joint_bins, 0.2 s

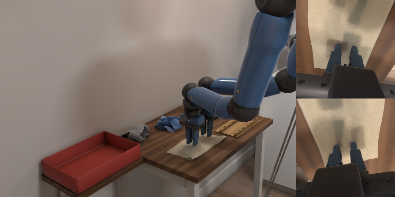R joints -23 14 76 0 -89 -70, 487 -46 36, 1 0 -100, 100 4 1, 21. L joints -21 12 78 0 -90 -67, 483 64 37, 0 0 -100, -100 -5 0, 20. Torso joints 738. Base. Camera -336 1121 702, 67 -66 -33, -71 -70 -5

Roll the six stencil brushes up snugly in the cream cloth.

128 126 131 129 127 128 155 127 126 131 128 127 129 146 128 128 128 128
